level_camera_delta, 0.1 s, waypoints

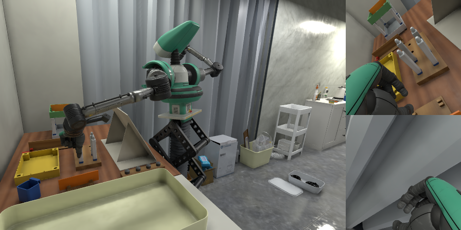R 26 17 1787, -1 100 0, -59 -1 81, 20, tips 15 29 124, 21 65 126, 4 64 125, -12 65 121, -27 67 109. L -360 346 685, -6 99 9, 57 11 -81, 6, tips 15 -31 124, 16 -61 125, 6 -43 74, -10 -40 66, -21 -39 59. Base. Camera 479, 1 25 97, 100 -4 0

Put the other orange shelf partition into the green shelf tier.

R500501501500502499501t500500500i500501500m500500500r500500500l499499500 L513548473500501500499t500499500i500499500m500500500r500500500l500500499
